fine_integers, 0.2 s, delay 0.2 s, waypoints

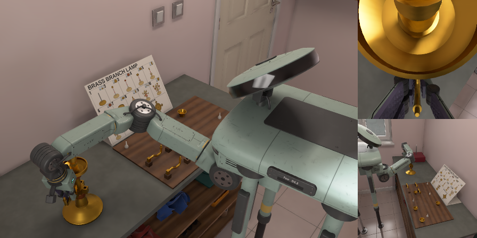R 630 370 968, 13 -25 -96, -89 -45 0, 9. Base. Camera -133 840 1903, 45 -67 -59, -82 -57 2
62988,37010,96835,25268,-15626,3647,873,0,0,0

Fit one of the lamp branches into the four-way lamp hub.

62988,37010,95835,25330,-15533,3660,36,-65,-10,-2
